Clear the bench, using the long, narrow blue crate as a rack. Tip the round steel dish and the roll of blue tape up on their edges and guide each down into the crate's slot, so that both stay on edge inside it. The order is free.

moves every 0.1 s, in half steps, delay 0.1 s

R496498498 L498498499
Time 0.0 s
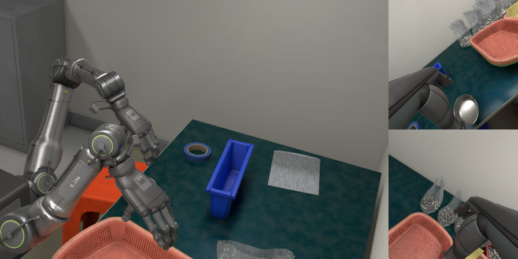C531 R486719493500600500587500450114t518487647i525624648m505625649r485625645l467623622e408728496 L466748616500600500413500550114t518513647i525376648m505376649r485375645l467377622e396715697

Lm500502500
Li498500500m500523498r500512501l500503502
Li495500500m500552482r500549492l502526508
Li494500499m502563454r502569465l507563495
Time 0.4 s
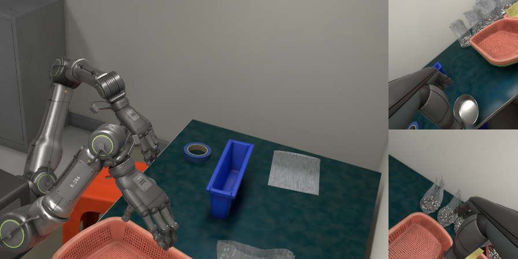C531 R486719493500600500587500450114t518487647i525624648m505625649r485625645l467623622e408728497 L466748616500600500413500550111t518513647i524376648m505392648r485384646l467380624e396715697

Lm503544450r503557437l509571461
Li498499500m502518466r503525446l506544446
Ll501511459
Lm500501492l500499484
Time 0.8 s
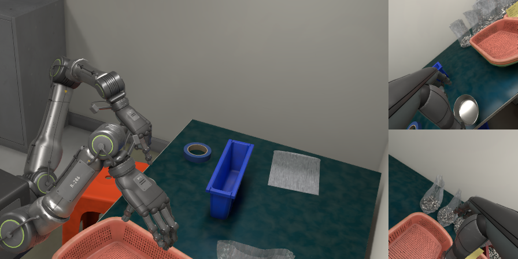C531 R486719493500600500587500450114t518487647i525624648m505625649r485625645l467623622e408728496 L466748616500600500413500550083t518513647i519375648m507448594r488452581l475455578e396715697

Lm500500494r500500498l500498495
R496496500 Ll501499497
R496490500e502492501 L496500500l501500498e512500508
R496480500e502482501 Ll500500498e520498514
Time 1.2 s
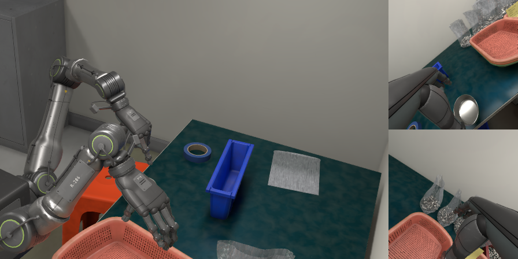C531 R486719493500600500587500450114t518487647i525624648m505625649r485625645l467623622e408728497 L466748616500600500413500550083t518513647i519376648m507448588r488452579l475453572e396715697

R497468501e502472501 Ll500500499e528494520
R497462501e502462501 Le535494524
R498456499e501456503 Le541494525
R496454498e502454501 Le547496527
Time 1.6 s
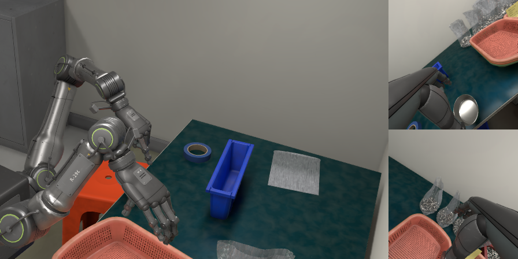C531 R486714493500600500587500450114t518487647i525624648m505625649r485625645l467623622e408724497 L466749616500600500413500550083t518513647i519376648m507448588r488452579l474453571e399715700

R496454498e502456501 L498498499e548498525
R496458498e502460501 Le547500523
R496466498e501466503 L498496499e540502517
R496474500e499476502 Le530502512
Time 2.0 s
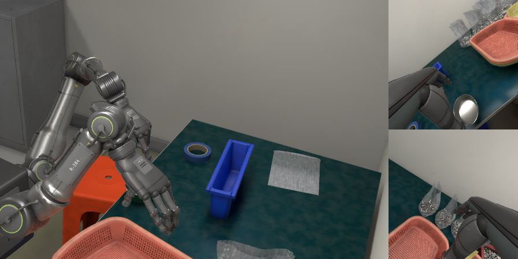C531 R486706493500600500587500450114t518487647i525624648m505625649r485625645l467623622e408717496 L466749616500600500413500550083t518513647i518376648m507448588r488452579l474453571e407714704

hold
hold
hold
hold
hold
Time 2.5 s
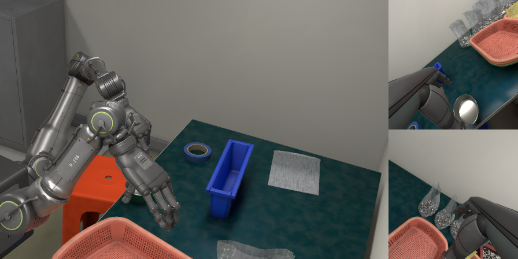C531 R486704493500600500587500450114t518487647i525624648m505625649r485625645l467623622e408714496 L466748616500600500413500550083t518513647i518376648m507448588r488452579l474453571e410715706

L501498498
R496498498 L504496495499500497500
L512494495496500494500
L517492493495498491500
L525490490495498488500
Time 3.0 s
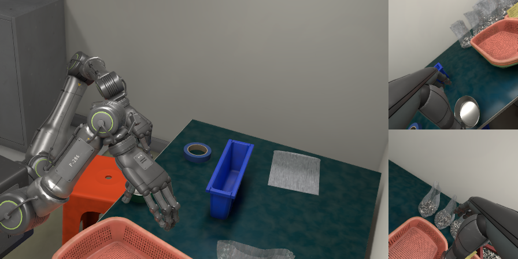C531 R486704493500600500587500450114t518487647i525624648m505625649r485625645l467623622e408713496 L468748615502600499413502550083t518513647i518376648m507448588r488452579l474453571e410714705

L531488486494498486500
L535486484493500483500
L540484482490500480500
L545482480489500477500
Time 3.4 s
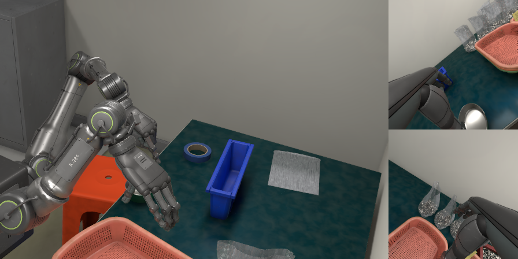C531 R486704493500600500587500450114t518487647i525624648m505625649r485625645l467623622e408713496 L474746613509599495413511549083t518513647i518376648m507448588r488452579l474453571e410713705

L550478475487502476500
L552476474488502474500
L553472473487504472500
L552470470488506470500
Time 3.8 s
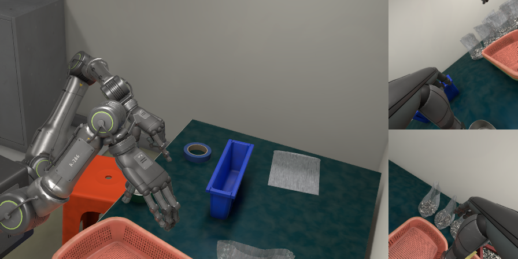C531 R486704493500600500587500450114t518487647i525624648m505625649r485625645l467623622e408713496 L483743609523597489416525548083t518513647i518376648m507448588r488452579l474453571e411713704

L552468467487510467500
L549468464487512467500
L545466462485514466500
L540466459488518465500
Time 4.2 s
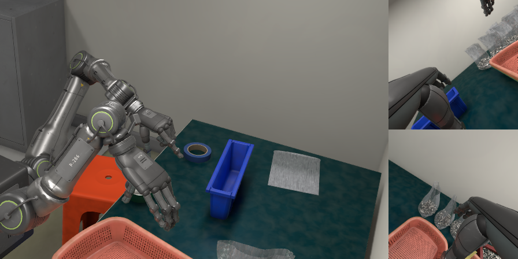C531 R486704493500600500587500450114t518487647i525624648m505625649r485625645l467623622e408713496 L493738603538590480425543550083t518513647i518376648m507448588r488452579l474453571e413712703

L533468456488522465500
L525472452490526466500
L517476451492528467500
L508482451492532470500
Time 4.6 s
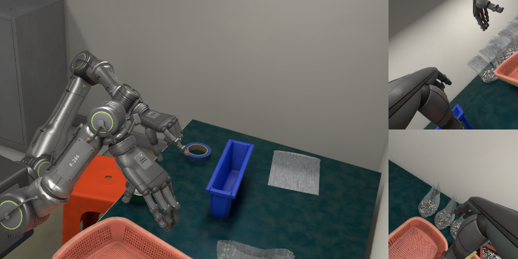C531 R486704493500600500587500450114t518487647i525624648m505625649r485625645l467623622e408713496 L500732594553579468444561557083t518513647i518376648m507448588r488452579l474453571e415711701

L500488449496536471500
L494496453496538476500
L489504455499540479500
L482510460498540486500
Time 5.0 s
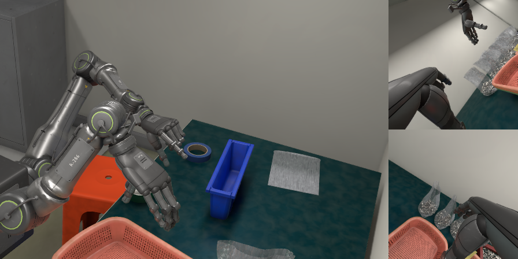C531 R486704493500600500587500450114t518487647i525624648m505625649r485625645l467623622e408713496 L501731586556571457464568564083t518513647i518376648m507448588r488452579l474453571e417710699

L479518465500540491500
L479524474499540497500
L482530482500538504500
L484534492501536512500
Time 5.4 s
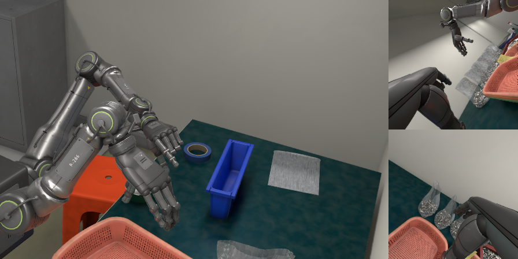C531 R486704493500600500587500450114t518487647i525624648m505625649r485625645l467623622e408713496 L498734579548568444483570570083t518513647i518376648m507448588r488452579l474453571e420710697

L486536502502534519500
L490536511504530524500
L494538522506528529500
L499538529506524534500
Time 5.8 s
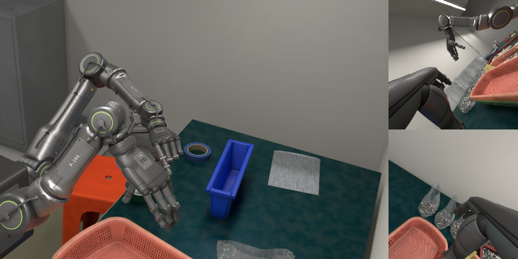C531 R486704493500600500587500450114t518487647i525624648m505625649r485625645l467623622e408713496 L495741579529572438490567573083t518513647i518376648m507448588r488452579l474453571e424710695

L502536537507520537500
L504534542509518540500
L501532547511516541500
L501532552513514542500
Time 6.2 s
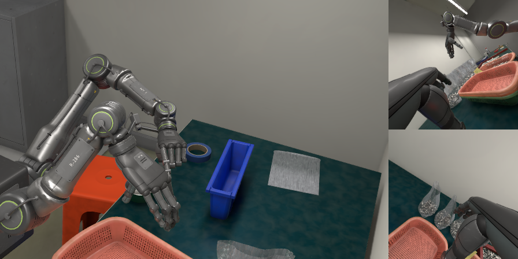C531 R486704493500600500587500450114t518487647i525624648m505625649r485625645l467623622e408713496 L495748586502579439484561578083t518513647i518376648m507448588r488452579l474453571e428709691

L501532554515510543500
L499530557517510544500
L496528558517508542500
L496526558518508540500
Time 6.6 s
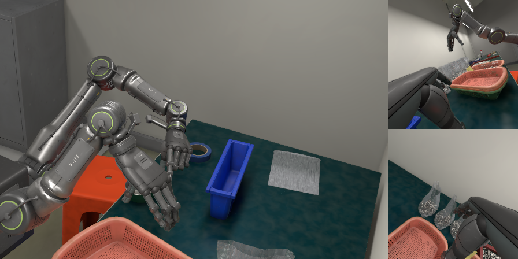C531 R486704493500600500587500450114t518487647i525624648m505625649r485625645l467623622e408713496 L494753595481581445476550583083t518513647i518376648m507448588r488452579l474453571e431710689

L495524560519506538500
L494522557521506539500
L493520556520504536500
L492518554521504535500
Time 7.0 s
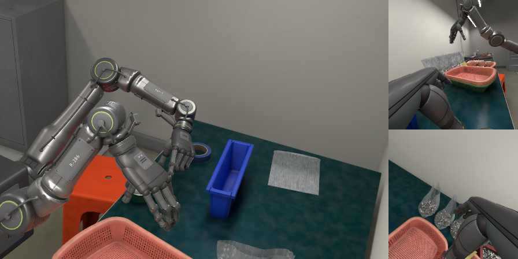C531 R486704493500600500587500450114t518487647i525624648m505625649r485625645l467623622e408713496 L493758606458579456469533589083t518513647i518376648m507448588r488452579l474453571e435710686

L491514551520504532500
L490512548519502529500
L490510544517502528500
L490508539516502526500
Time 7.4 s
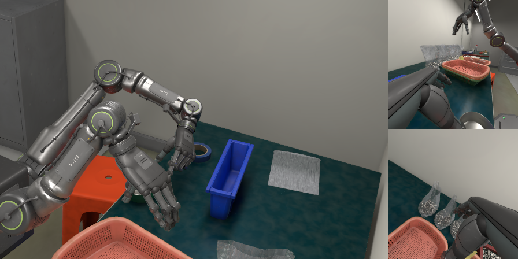C531 R486704493500600500587500450114t518487647i525624648m505625649r485625645l467623622e408713496 L491761615443574465465517592083t518513647i518376648m507448588r488452579l474453571e438711684

L491506536515502523500
L491504531514502518500
L491502527513500515500
L491502522510500512500
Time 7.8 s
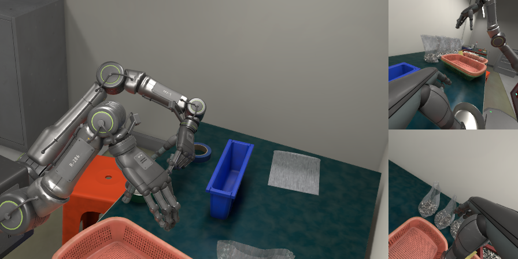C531 R486704493500600500587500450114t518487647i525624648m505625649r485625645l467623622e408713496 L490762621434569471464505593083t518513647i518376648m507448588r488452579l474453571e439711683

L494500517508500511500
hold
L496498505
hold
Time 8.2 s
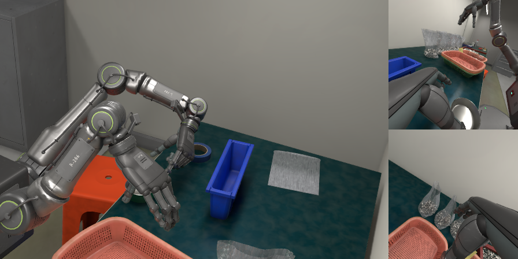C531 R486704493500600500587500450114t518487647i525624648m505625649r485625645l467623622e408713496 L489762623431567473464501593083t518513647i518376648m507448588r488452579l474453571e440711682

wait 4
L496496500
L494494499
hold
L494496499
hold
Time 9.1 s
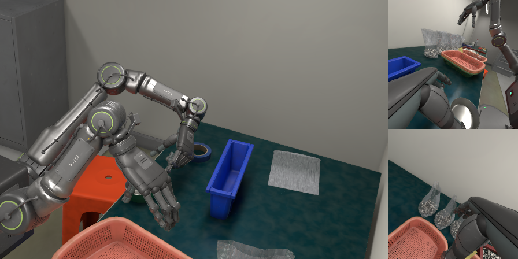C531 R486704493500600500587500450114t518487647i525624648m505625649r485625645l467623622e408713496 L489762624431567473464500593083t518513647i518376648m507448588r488452579l474453571e440711683

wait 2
R496496500
R496492500e500492504 Le508494493
R496486500e501488503 Le509490491
R496482498e502484501 L496500500e511484492
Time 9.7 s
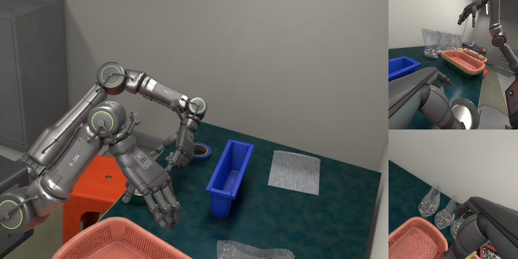C531 R486704493500600500587500450114t518487647i525624648m505625649r485625645l467623622e408713496 L489762624431567473464500593083t518513647i518376648m507448588r488452579l474453571e440711683

R496478498e501478503 Le510482494
R496474498e501472503 Le512480495
R496468500e500468504 Le512476493
R496462500e500464504 Le513470491
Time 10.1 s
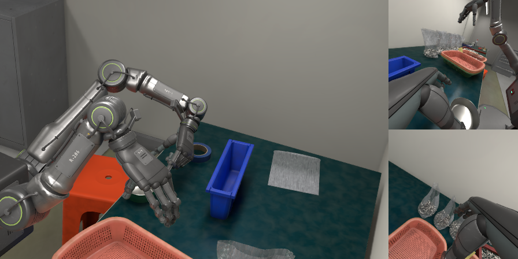C531 R486700493500600500587500450114t518487647i525624648m505625649r485625645l467623622e408710496 L489762624431567473464500593083t518513647i518376648m507448588r488452579l474453571e440709683

R496458500e501460503 Le516466490
R496456498e501456503 Le517462488
R496454498e487444514 Le512472488
R496450498e489440514 Le515468487
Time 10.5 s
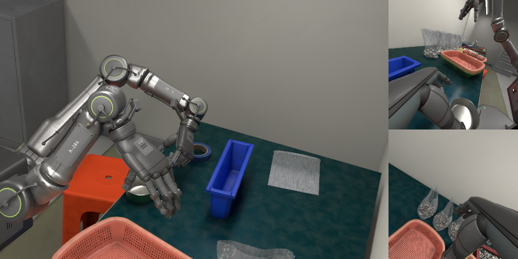C531 R486693493500600500587500450114t518487647i525624648m505625649r485625645l467623622e407701497 L489762624431567473464500593083t518513647i518376648m507448588r488452579l474453571e442703683

R496442500e493436510 L497496501500500500500e519456483
R496442500e500442504 Le523452480
R496444498e501444503 Le524452478
R496446498e501446503 Le524452478
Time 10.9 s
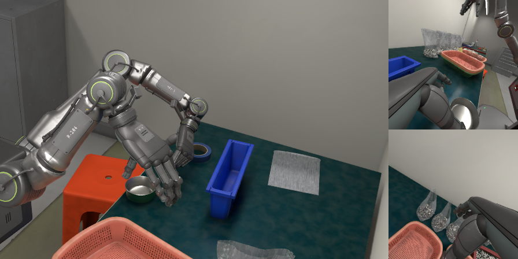C531 R486685493500600500587500450114t518487647i525624648m505625649r485625645l467623622e406693498 L489762624430567473464500593083t518513647i518376648m507448588r488452579l474453571e444698682

R496446500e501446503 Le524454478
R496446500e501446503 Le525456476
R496446500e501446503 Le526456475
R496444500e498444504 Le527456471
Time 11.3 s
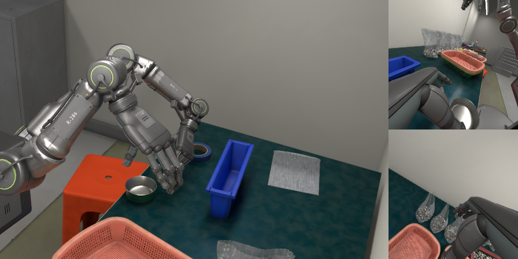C531 R486676493500600500587500450114t518487647i525624648m505625649r485625645l467623622e406684498 L489762624430567473464500593083t518513647i518376648m507448588r488452579l474453571e447690679

R496446500e501446503 L496496498e528456469
R494444499e500444504 Le529458467
R494446499e500446504 Le529460467
R494446499e500446504 Le529462467
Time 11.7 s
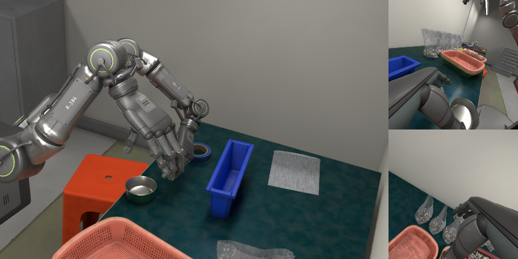C531 R486665493500600500587500450114t518487647i525624648m505625649r485625645l467623622e406673498 L489762624430567473464500593083t518513647i518376648m507448588r488452579l474453571e452681675

R496448500e501450503 Le532464467
R496452498e505454498 Le531466464
R496456498e509462495 L496496500e533466465
R496460498e509466495 Le530470466
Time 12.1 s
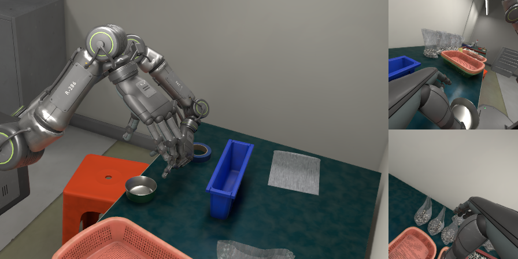C531 R486658493500600500587500450114t518487647i525624648m505625649r485625645l467623622e407666497 L489762624430567473464500593083t518513647i518376648m507448588r488452579l474453571e456676671

R494462499e505466498 Le526476470
R494468499e501468503 Le522484473
R494472499e498470504 Le519488478
R496476500e497474505 Le516490481
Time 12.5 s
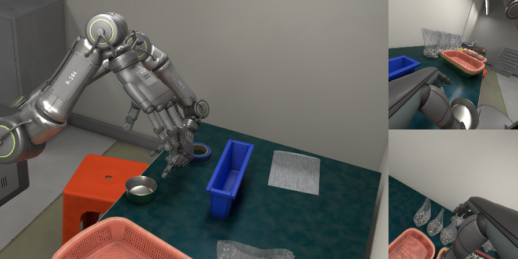C531 R486651493500600500587500450114t518487647i525624648m505625649r485625645l467623622e408661496 L489762624430567473465500594083t518513647i518376648m507448588r488452579l474453571e460671667

R496480500e497478505 L498494499
R496486500e497484505
hold
hold
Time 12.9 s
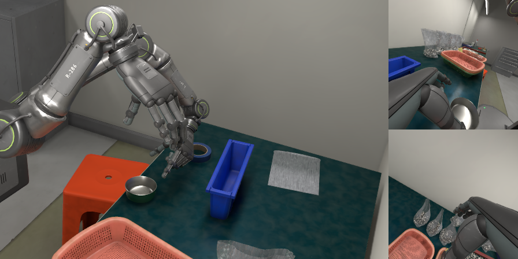C531 R486648493500600500587500450114t518487647i525624648m505625649r485625645l467623622e408658496 L489762624430567473465500593083t518513647i518376648m507448588r488452579l474453571e461669665

R494496499
hold
hold
hold
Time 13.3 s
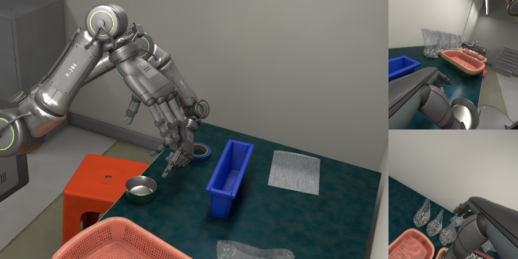C531 R486648493500600500587500450114t518487647i525624648m505625649r485625645l467623622e408657496 L489762624430567473465500593083t518513647i518376648m507448588r488452579l474453571e461669665

hold
L496496500
L496494503
L495492506502498501500
L495490511
L492486516502496501500
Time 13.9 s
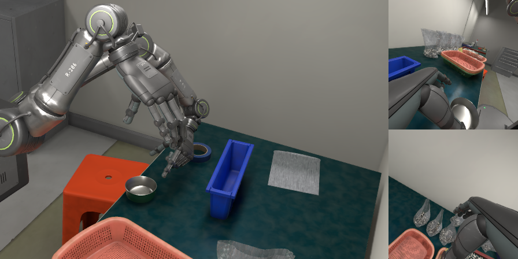C531 R486648493500600500587500450114t518487647i525624648m505625649r485625645l467623622e408657496 L489762624430567473464500593083t518513647i518376648m507448588r488452579l474453571e461669666

L491484522502496501500
L491482527502494501500
L490480531503494504500
L486480533503494504500
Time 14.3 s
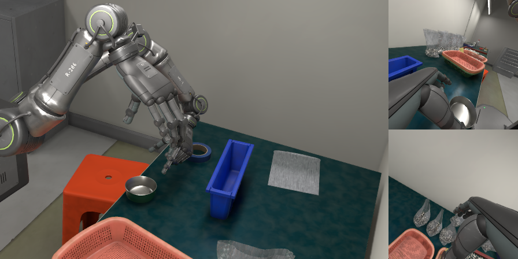C531 R486648493500600500587500450114t518487647i525624648m505625649r485625645l467623622e408657496 L488760627431567472462499592083t518513647i518376648m507448588r488452579l474453571e458669672

L485482535503494504500
L484484537501492503500
L483486539501492503500
L482488538500492504500
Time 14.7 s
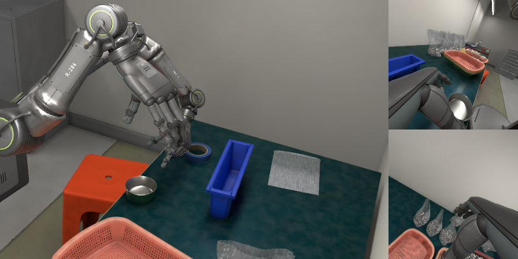C531 R486648493500600500587500450114t518487647i525624648m505625649r485625645l467623622e408657496 L486757633431566470458497591083t518513647i518376648m507448588r488452579l474453571e452670682

L482492538502492505500
L482498533502490505500
L481502531501490503500
L482506527501490503500
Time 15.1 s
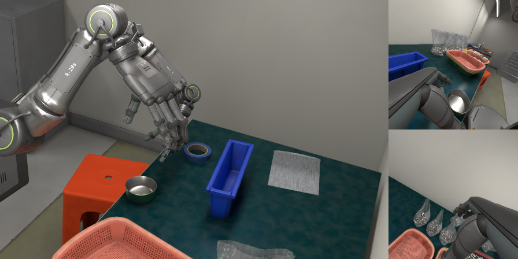C531 R486648493500600500587500450114t518487647i525624648m505625649r485625645l467623622e408657496 L484756639430564467454495589083t518513647i518376648m507448588r488452579l474453571e445674694

L482512523498490504500
L483516516498490504500e469560554
L487520509498490504500e469566554
L488522503499490502500e471578550
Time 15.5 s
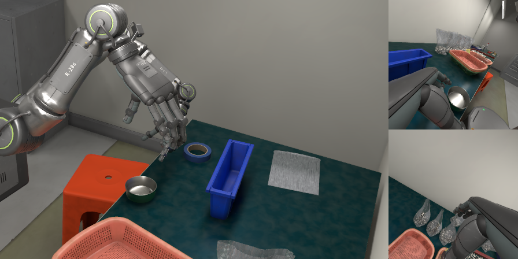C531 R486647493500600500587500450114t518487647i525624648m505625649r485625645l467623622e408657496 L483759643431562463448494585083t518513647i518376648m507448588r488452579l474453571e438684706

L490524497497490501500e474584545
L493524492497492501500e476590544
L494526484495492502500e479598539
L499526479495492502500e484602532
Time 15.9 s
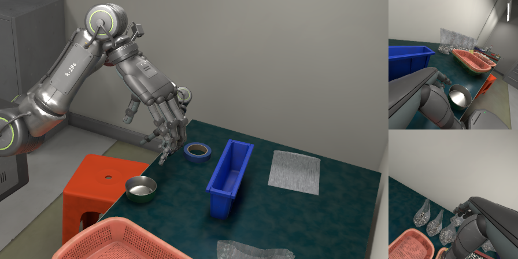C531 R486648493500600500587500450114t518487647i525624648m505625649r485625645l467623622e408657496 L482763643432561458444495583083t518513647i518376648m507448588r488452579l474453571e434697714

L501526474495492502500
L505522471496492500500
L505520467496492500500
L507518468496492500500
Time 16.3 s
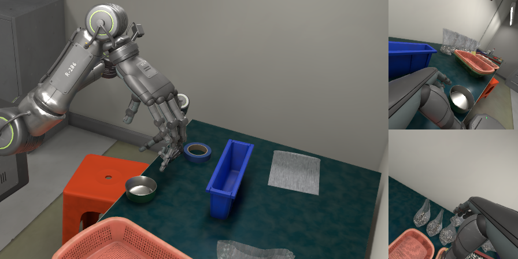C531 R486648493500600500587500450114t518487647i525624648m505625649r485625645l467623622e408657496 L483768639433558453440496580083t518513647i518376648m507448588r488452579l474453571e431712718

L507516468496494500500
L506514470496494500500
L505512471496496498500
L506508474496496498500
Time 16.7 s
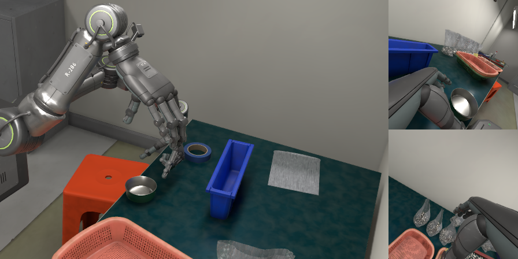C531 R486648493500600500587500450114t518487647i525624648m505625649r485625645l467623622e408657496 L485772632435557449437498578083t518513647i518376648m507448588r488452579l474453571e432725719

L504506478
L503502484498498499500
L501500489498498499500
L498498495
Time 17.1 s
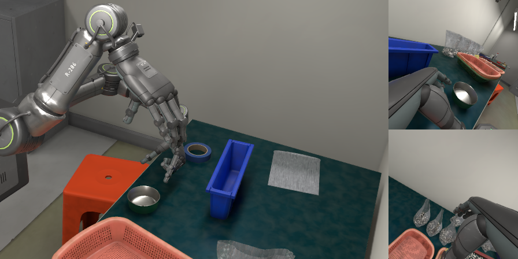C531 R486648493500600500587500450114t518487647i525624648m505625649r485625645l467623622e408657496 L486773629436556447436500577083t518513647i518376648m507448588r488452579l474453571e432731718

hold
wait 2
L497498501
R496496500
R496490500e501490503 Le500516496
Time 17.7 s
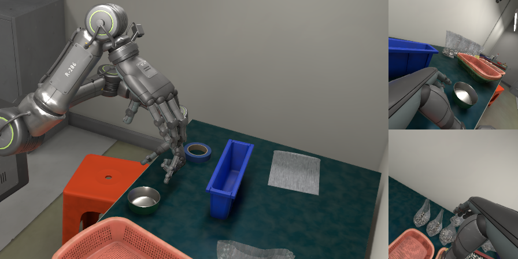C531 R486648493500600500587500450114t518487647i525624648m505625649r485625645l467623622e408657496 L486773628436556447436500577083t518513647i518376648m507448588r488452579l474453571e432731718

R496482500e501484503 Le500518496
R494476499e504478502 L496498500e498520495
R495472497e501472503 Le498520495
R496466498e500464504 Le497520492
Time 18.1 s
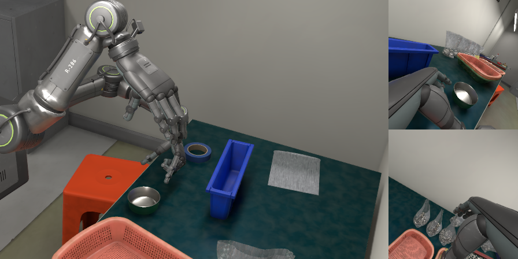C531 R486645493500600500587500450114t518487647i525624648m505625649r485625645l467623622e408655496 L486773628436556447436500577083t518513647i518376648m507448588r488452579l474453571e432732718

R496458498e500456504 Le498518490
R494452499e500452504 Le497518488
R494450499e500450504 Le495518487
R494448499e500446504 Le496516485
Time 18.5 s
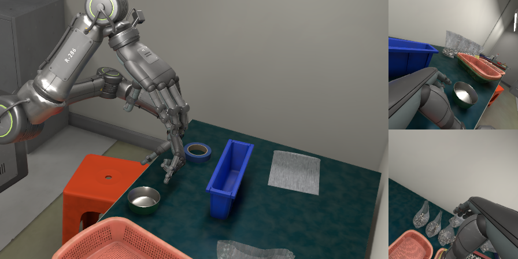C531 R486639493500600500587500450114t518487647i525624648m505625649r485625645l467623622e408648496 L486774629436556447436500577083t518513647i518376648m507448588r488452579l474453571e431733717

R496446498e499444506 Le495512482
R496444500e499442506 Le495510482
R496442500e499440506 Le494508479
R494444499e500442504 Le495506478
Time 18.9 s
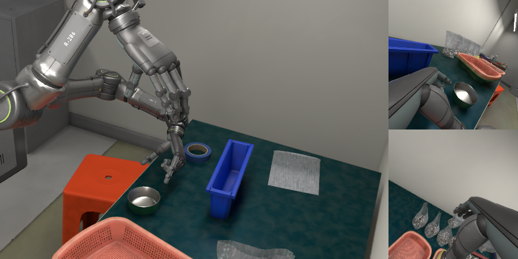C531 R486630493500600500587500450114t518487647i525624648m505625649r485625645l467623622e408639496 L486774628436556447436500577083t518513647i518376648m507448588r488452579l474453571e430734715

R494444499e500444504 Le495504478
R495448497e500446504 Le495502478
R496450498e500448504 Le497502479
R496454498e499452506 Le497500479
